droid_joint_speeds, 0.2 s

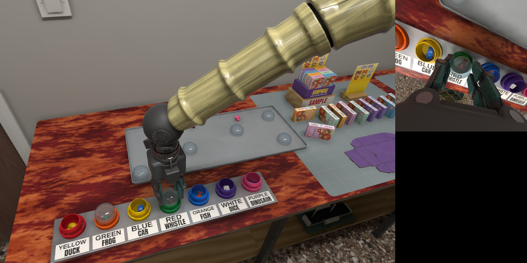R joints 131 10 45 109 -53 -50 66, 643 55 73, 0 -1 -100, 4 -100 1, 41. Torso joints 506. Camera 238 147 647, 70 -29 -66, -35 -94 3

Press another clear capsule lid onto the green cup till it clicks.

[-0.06, -0.04, -0.06, -0.01, -0.04, 0.09, 0.01, 0.68, -0.001]
